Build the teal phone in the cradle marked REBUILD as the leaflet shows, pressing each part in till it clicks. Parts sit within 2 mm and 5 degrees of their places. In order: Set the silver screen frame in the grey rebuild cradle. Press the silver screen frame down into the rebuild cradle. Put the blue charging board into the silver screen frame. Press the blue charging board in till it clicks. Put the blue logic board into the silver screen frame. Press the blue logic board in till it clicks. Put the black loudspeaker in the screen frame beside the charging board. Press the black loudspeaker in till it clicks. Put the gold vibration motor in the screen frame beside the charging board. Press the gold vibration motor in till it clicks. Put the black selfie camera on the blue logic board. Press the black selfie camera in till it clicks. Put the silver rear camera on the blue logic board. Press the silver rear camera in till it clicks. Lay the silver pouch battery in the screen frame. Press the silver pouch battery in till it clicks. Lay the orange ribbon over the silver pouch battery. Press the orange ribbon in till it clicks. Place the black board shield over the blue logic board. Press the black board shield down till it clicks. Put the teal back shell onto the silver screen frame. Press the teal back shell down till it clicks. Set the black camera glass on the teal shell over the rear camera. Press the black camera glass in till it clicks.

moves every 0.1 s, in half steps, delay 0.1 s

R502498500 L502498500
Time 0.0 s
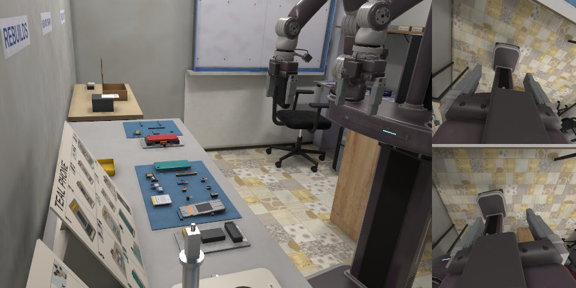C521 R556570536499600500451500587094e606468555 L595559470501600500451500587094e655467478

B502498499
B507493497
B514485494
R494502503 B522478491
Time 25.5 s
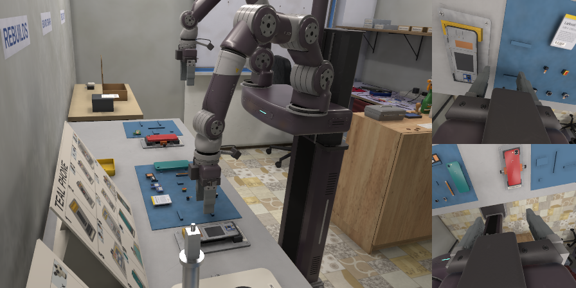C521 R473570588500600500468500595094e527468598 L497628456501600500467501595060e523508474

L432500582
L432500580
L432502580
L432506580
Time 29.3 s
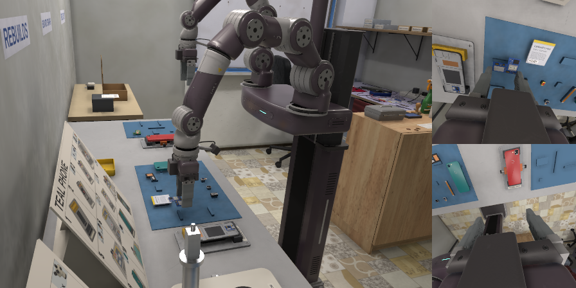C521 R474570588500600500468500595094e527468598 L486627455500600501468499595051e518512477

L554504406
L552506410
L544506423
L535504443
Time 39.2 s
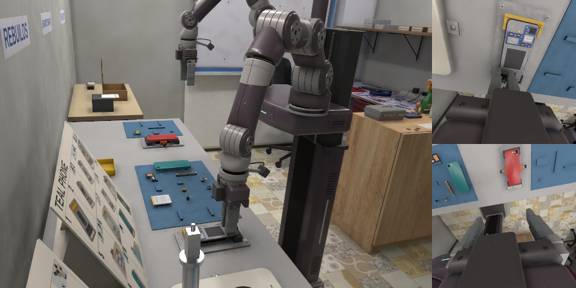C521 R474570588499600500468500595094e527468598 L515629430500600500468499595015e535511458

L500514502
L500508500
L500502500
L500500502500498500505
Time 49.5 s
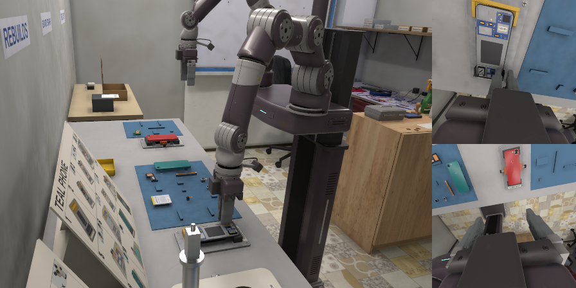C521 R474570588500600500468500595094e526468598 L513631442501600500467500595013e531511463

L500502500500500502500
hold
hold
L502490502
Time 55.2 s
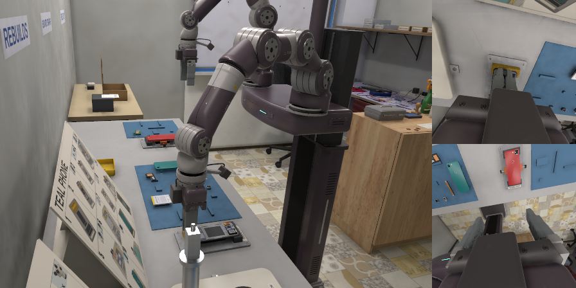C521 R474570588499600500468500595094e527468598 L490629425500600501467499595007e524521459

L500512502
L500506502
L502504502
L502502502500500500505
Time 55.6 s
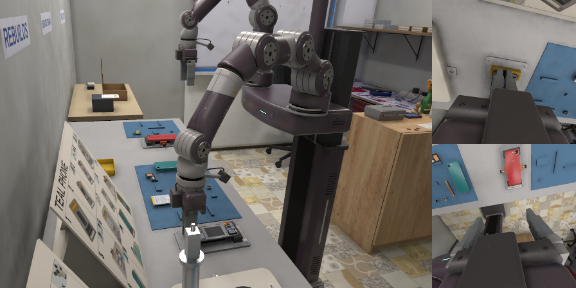C521 R474570588500600500468500595094e527468598 L490632425500600501467499595007e524524459

hold
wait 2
L502498502
L502492502
L503488504
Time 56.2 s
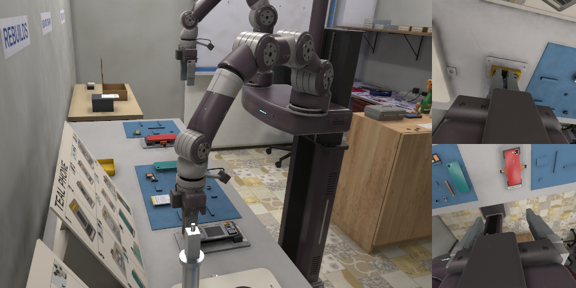C521 R474570588500600500468500595094e527468598 L490632425500600501467499595012e524524459

L504488514
L507494523
L506498517
L503504508
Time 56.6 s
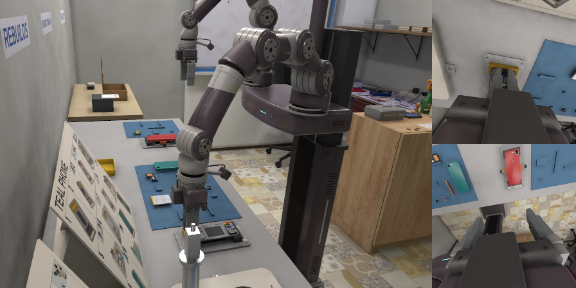C521 R474570588500600500468500595094e527468598 L491630428500600501467499595012e524521460

L502516502
L502524502
L505522503
L505520503
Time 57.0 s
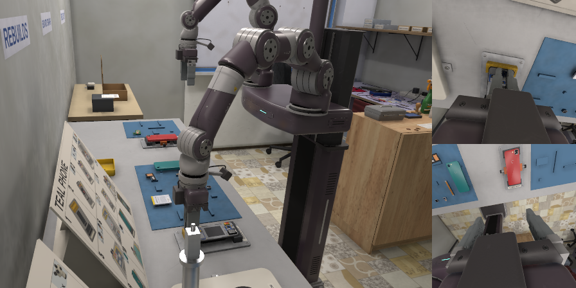C521 R474569588499600500468500595094e527468598 L491632428500600500467500595012e523522460

L502510502
L502502502
L502500502
hold
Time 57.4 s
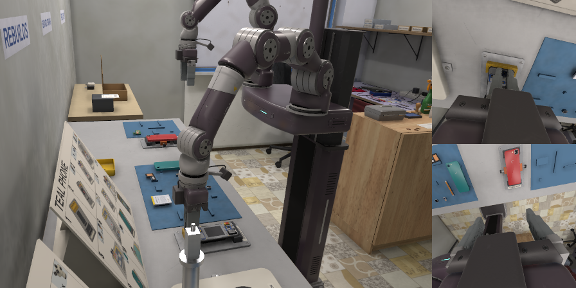C521 R474570588500600500468500595094e526468598 L491631428500600500467500595012e524522460

L502500502500500500500
hold
hold
L502490502
L503480506
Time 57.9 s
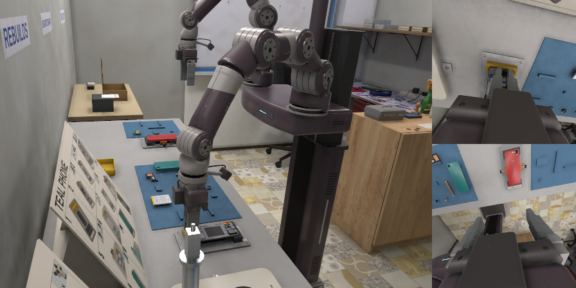C521 R474570588499600500468500595094e527468598 L491631428500600500467500595012e524522460

L504480530
L506486558500500500509
L509490583
L512492599
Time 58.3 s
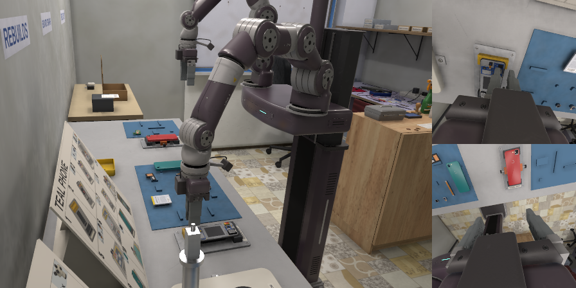C521 R474569587500600500468500595094e527468598 L492628434500600500467500595018e524516464

L510494604
L510496606
L512498605
L513498607
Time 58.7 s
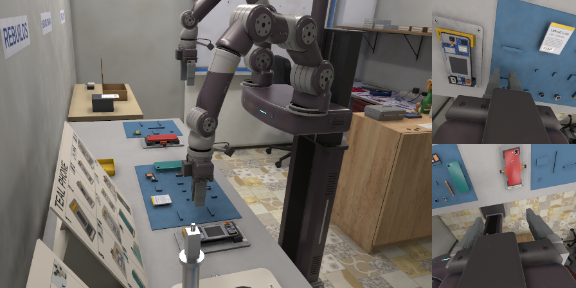C521 R474570588500600500468500595094e527468598 L495627459501600500467501595021e522508475

L512500605
L511502608
L510502606
L512504605
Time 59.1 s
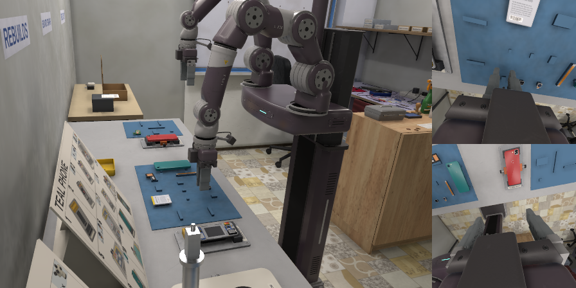C521 R474570588500600500468500595094e527468598 L498628482501600499467501594021e519505489

L513506607
L510506604502500502500
L510506585
L507506566
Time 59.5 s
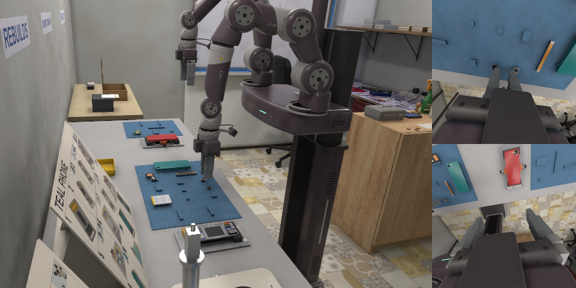C521 R474570588500600500468500595094e527468598 L500629504500600499467501594021e517504504

L505504536
L502500512
hold
hold
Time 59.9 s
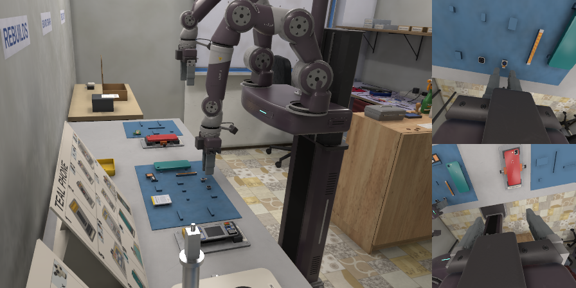C521 R473570588500600500468500595094e527468598 L501629510500600500467501594021e517504511

L502518498
L502534498
L504528497
L502514498
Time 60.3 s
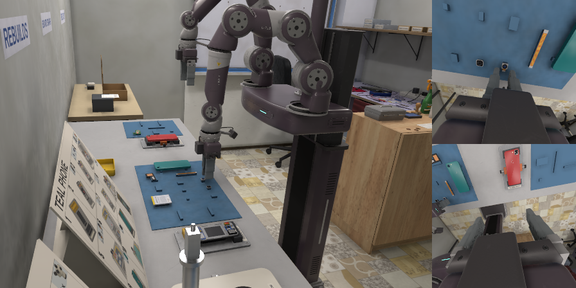C521 R473570588500600500468500595094e527468598 L501634510501600500467500595021e515508510

L502504500
hold
hold
L502500500500500500497
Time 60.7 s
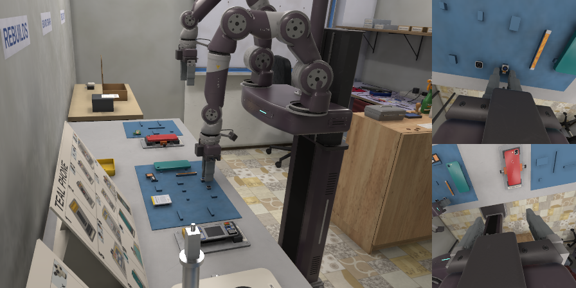C521 R474570588500600500468500595094e527468598 L501635510500600500467500595021e514509510

hold
L502498500500500500497
hold
L502498500500500500497
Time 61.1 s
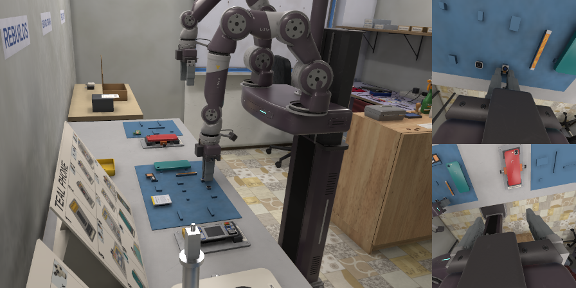C521 R473570588500600500468500595094e526468598 L501635510500600500467500595015e514510510

hold
L500500500500500500497
hold
L500498500
L502488500
L503476495
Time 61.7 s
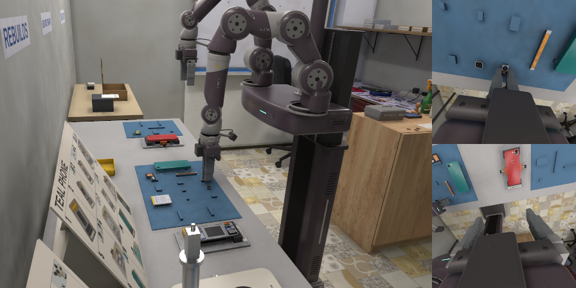C521 R474570588500600500468500595094e526468598 L501635510501600500467500595012e514510510

L502468473
L501468445
L499474417
L498484397
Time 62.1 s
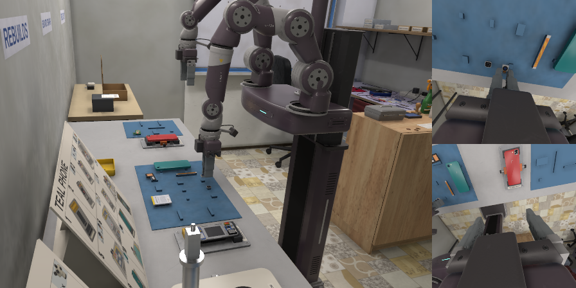C521 R474570588500600500468500595094e527468598 L501629504500600500467500595012e517504505

L497490389
L499494387
L499494387
L501496389
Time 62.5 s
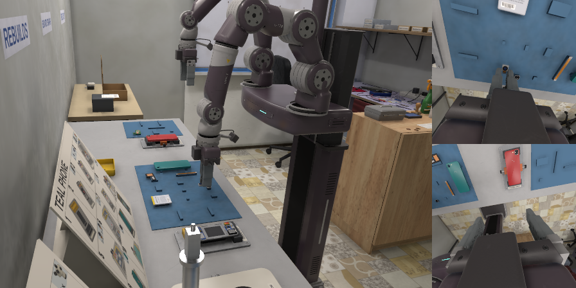C521 R473570588500600500468500595094e527468598 L499627484500600501467499595012e520504489

L501498387
L499500387
L499502389
L499502391
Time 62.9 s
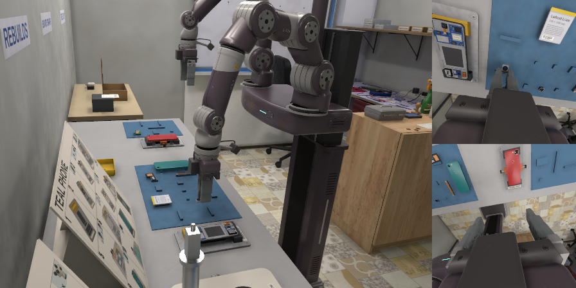C521 R474570588499600500468500595094e527468598 L499627460500600501467499595012e524507474

L499504389
L500506393
L500506409
L499504432
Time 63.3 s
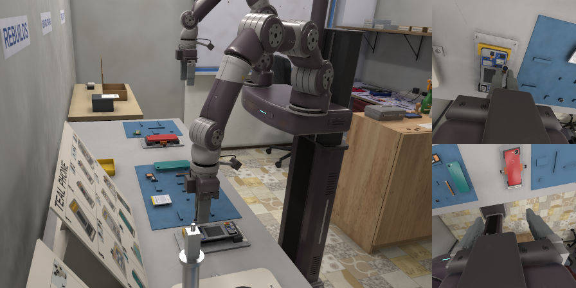C521 R474570588499600500468500595094e527468598 L498628433500600502467498595012e527515462

L499500464
L501498490
hold
hold
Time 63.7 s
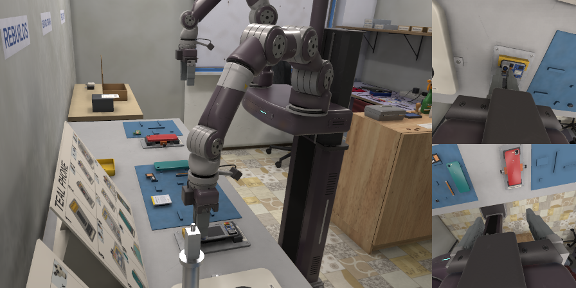C521 R474570587499600500468500595094e527468598 L497629424500600501467499595012e528519458

hold
hold
L500506502
L500514502
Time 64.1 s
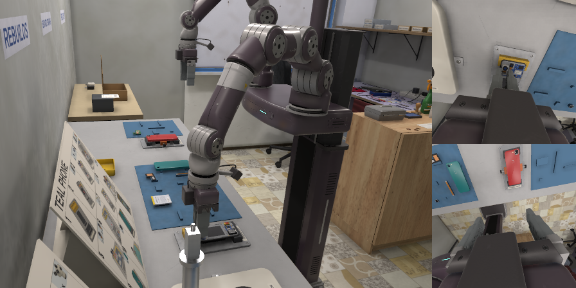C521 R474570587499600500468500595094e527468598 L497629424500600501467499595012e528519458

L500514502
L500508502
hold
L502502502500500500505
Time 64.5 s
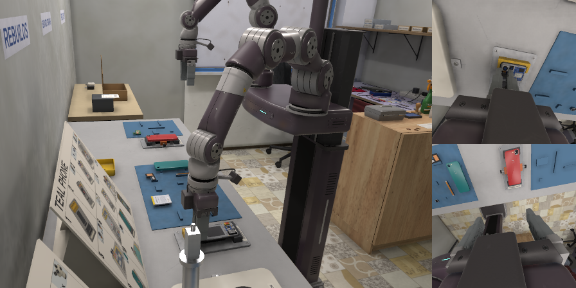C521 R474570588499600500468500595094e527468598 L497631424500600501467499595012e527521457

hold
hold
L500502502
L500500502
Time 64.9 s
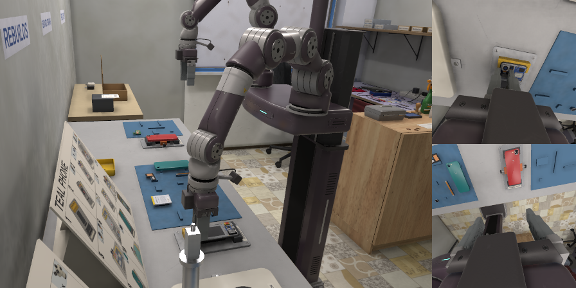C521 R474570588499600500468500595094e527468598 L497632424500600501467499595017e527521457

L500494502
L498490502
L483490508
L468494515
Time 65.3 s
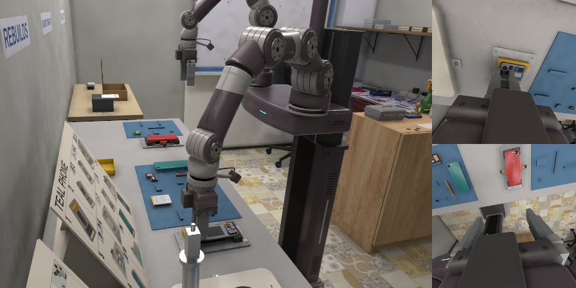C521 R474570587500600500468500595094e527468598 L496631424500600501467499595017e527521458

L475500511
L493504505
L503514504
L505522503
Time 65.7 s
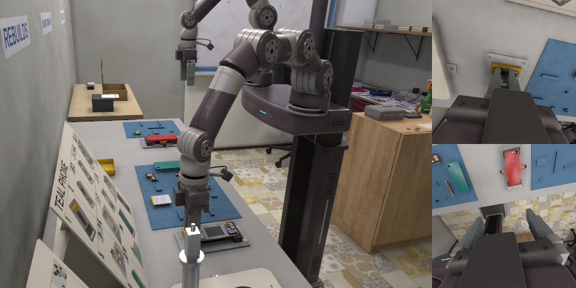C521 R473570588500600500468500595094e527468598 L492631426500600501467499595017e524522459

L503522504
L503520504
L502512502
L502502502
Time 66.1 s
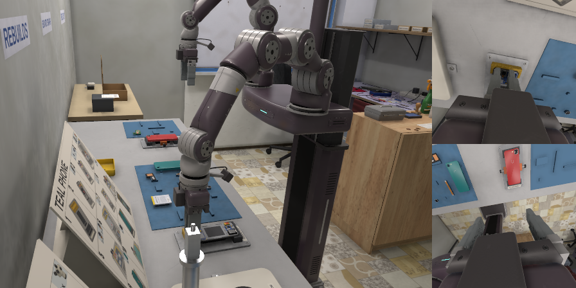C521 R474570588499600500468500595094e526468598 L492631426500600499467501594018e524523459

hold
L502502502
hold
hold
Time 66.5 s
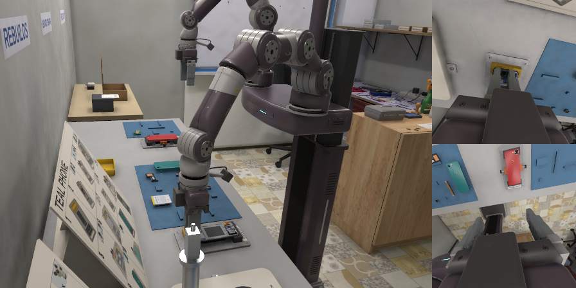C521 R474570588499600500468500595094e527468598 L492631426500600500467500595017e524522459

hold
L502490502
L499480506
L489480524
L478486545498500500540
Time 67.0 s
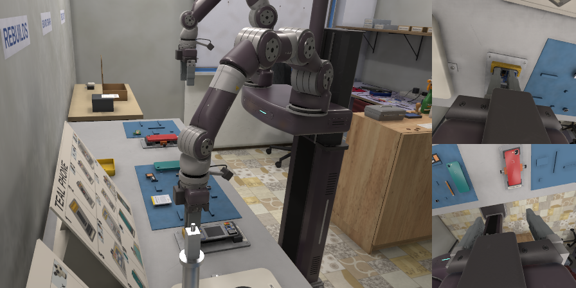C521 R474570587500600500468500595094e527468598 L492630426500600501467499595017e525521460

L467490565
L458492576
L457494581
L457496581
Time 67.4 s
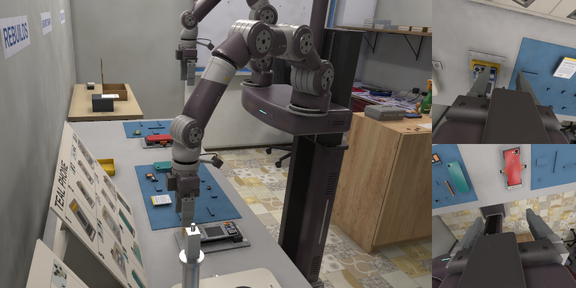C521 R474570588499600500468500595094e527468598 L485628439500600499467501595057e520517467

L457500583
L457502581
L457506581502502502500
L458508576
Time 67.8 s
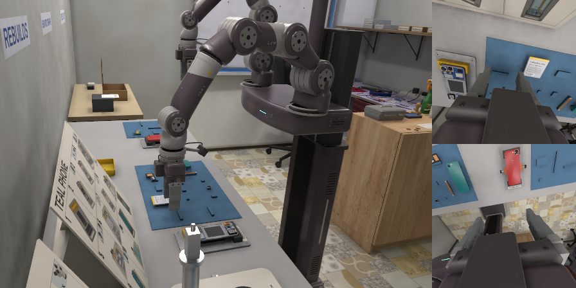C521 R474570588499600500468500595094e527468598 L475628456501600499467501595057e513516478

L464508563
L474506548
L488504528
hold
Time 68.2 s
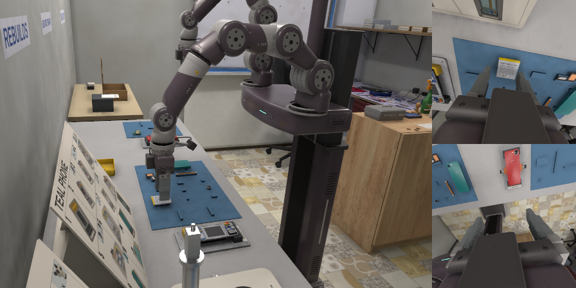C521 R473570588500600500468500595094e527468598 L467630471501600500468501595057e508518486

hold
hold
hold
L502516500
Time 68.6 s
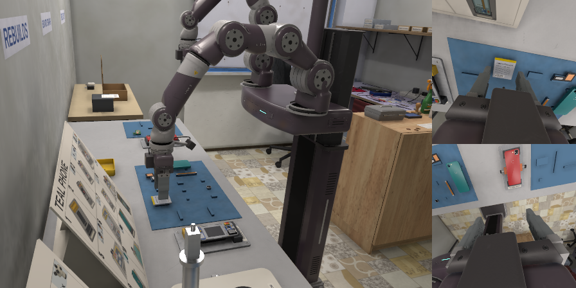C521 R474570588500600500468500595094e527468598 L467630472500600500468500595057e508519487

L502532500
L502528500
L500516500
hold
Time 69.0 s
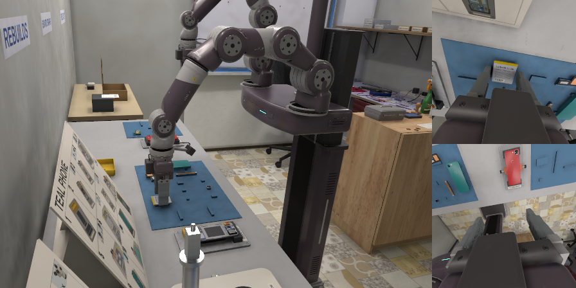C521 R474570588500600500468500595094e527468598 L467635472500600500468500595057e507523486

hold
L502498502500498500490
hold
L502498500500500500500
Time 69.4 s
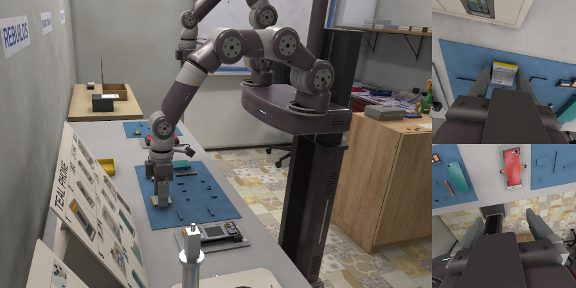C521 R474570588499600500468500595094e527468598 L467636472500600500468500595049e507524486

L502498500500502500497
L502496500500500500497
L502486500500500500497
L504476497
